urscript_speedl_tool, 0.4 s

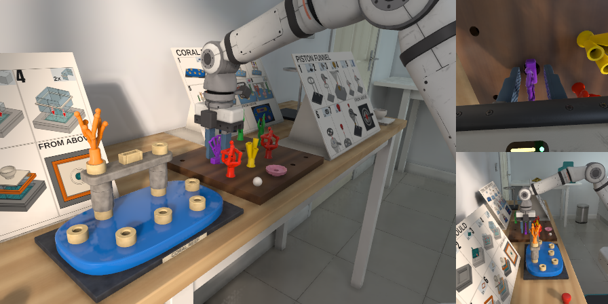R -16 275 733, -1 100 0, 78 1 -63, 34. Base. Camera 1161, 1 34 94, 100 -4 0

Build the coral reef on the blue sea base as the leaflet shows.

speedl(in_tool([0.000, 0.000, 0.001, -0.01, 0.02, 0.00]), a=5)
rq_move(255)
set_base([0.000, 0.000, 0.000])
